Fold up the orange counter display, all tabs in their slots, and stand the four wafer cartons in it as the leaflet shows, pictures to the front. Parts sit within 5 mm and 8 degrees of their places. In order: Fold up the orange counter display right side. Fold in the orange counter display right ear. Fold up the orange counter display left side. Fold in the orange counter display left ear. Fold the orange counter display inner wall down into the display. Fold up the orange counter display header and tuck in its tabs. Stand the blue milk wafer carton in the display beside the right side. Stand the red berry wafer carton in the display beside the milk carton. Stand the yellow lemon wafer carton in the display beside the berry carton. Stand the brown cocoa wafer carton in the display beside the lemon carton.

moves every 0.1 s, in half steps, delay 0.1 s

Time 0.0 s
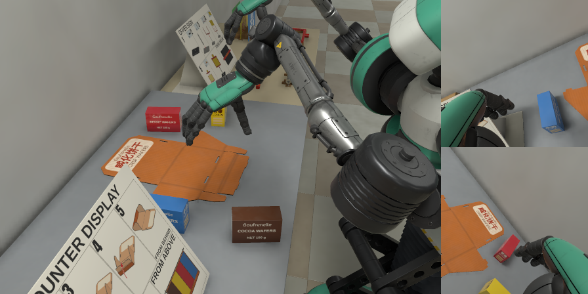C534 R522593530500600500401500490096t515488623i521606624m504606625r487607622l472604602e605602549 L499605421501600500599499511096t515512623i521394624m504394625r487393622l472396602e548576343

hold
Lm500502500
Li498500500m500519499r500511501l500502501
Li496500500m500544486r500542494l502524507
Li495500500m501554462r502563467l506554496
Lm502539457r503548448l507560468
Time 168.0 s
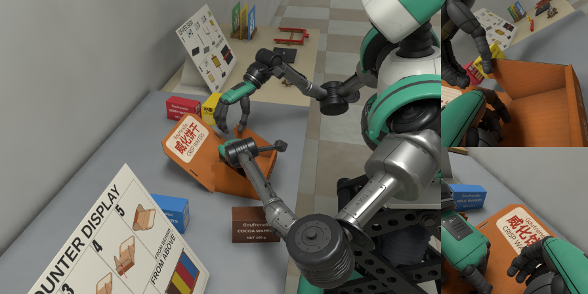C534 R510647495495596472406486470027t516526625i521569625m504569626r487569622l473571609e596651550 L515669478506596526516525404029t516483607i516423608m506456574r490459566l479461560e540626362

Rt499499500
hold
Rt498498500
hold
R494496499
R493486495t499499499
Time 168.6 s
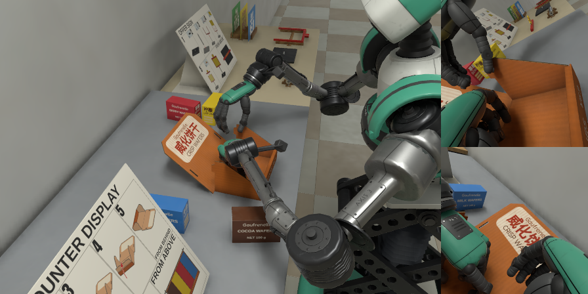C534 R510647495495596472406486470028t515525625i521569625m504569626r487569622l473571609e596651550 L515669478506596526516525404029t516483607i516423608m506456574r490459566l479461560e540626362

R496474501
R503468518t501500500
R508482533t501501501
R510506539 Lt498506500
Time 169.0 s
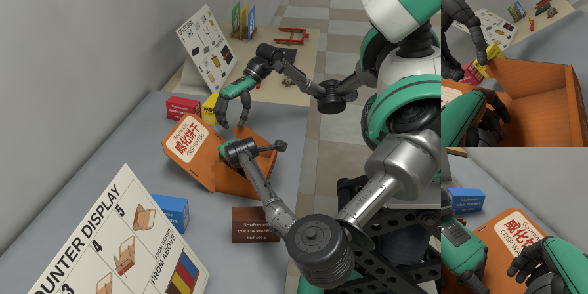C534 R510642496495596472406486470029t514524624i521569625m504569626r487569622l473571609e594650551 L515669478506596526516525404029t516483607i516423608m506456574r490459566l479461560e540626362

R508528531
R503536518
R496530503
R493518493
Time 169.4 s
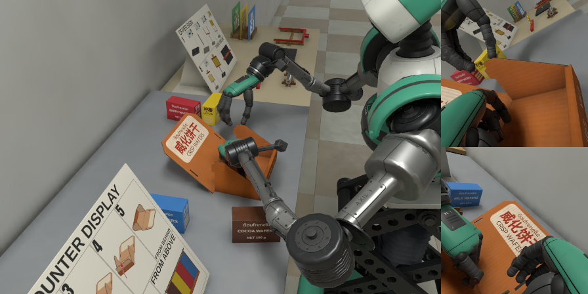C534 R512645502495596471406486470028t515526625i521569625m504569626r487569622l473571609e600650554 L515669478506596526516525404029t516484607i516423608m506456574r490459566l479461560e540626362

R492510489 Lt499505500
R492504489
R492502491
R495502493
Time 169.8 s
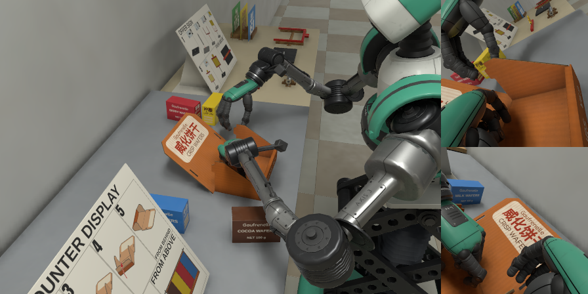C534 R512647500495596472406486470029t515525625i521569625m504569626r487569622l473571609e600651553 L515669478506596526516525404029t516484607i516423608m506456574r490459566l479461560e540626362

R495502495t501501499
hold
Rt502501499
hold
